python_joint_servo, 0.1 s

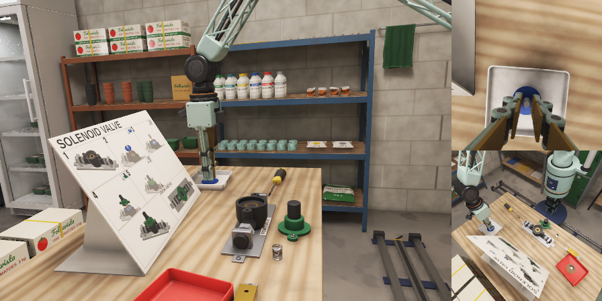R joints 3 50 93 0 37 -3, 873 -50 37, 0 0 -100, 0 -100 0, 19. Torso joints 162. Camera 520 949 362, 27 -93 -23, -96 -27 -6
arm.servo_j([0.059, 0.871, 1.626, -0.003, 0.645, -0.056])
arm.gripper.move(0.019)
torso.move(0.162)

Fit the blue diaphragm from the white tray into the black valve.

arm.gripper.move(0.009)
